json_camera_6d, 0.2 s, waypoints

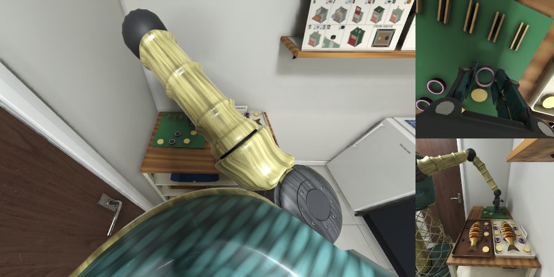R -106 -115 1042, -1 63 78, 100 1 0, 40. Base. Head -40 51. Camera 790, 0 -64 -77
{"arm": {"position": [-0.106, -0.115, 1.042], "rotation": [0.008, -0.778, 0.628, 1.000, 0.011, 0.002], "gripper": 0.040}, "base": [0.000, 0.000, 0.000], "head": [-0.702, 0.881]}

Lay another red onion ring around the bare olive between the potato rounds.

{"arm": {"position": [-0.014, -0.108, 1.010], "rotation": [0.008, -0.777, 0.629, 1.000, 0.012, 0.002], "gripper": 0.037}, "base": [0.000, 0.000, 0.001], "head": [-0.699, 0.881]}
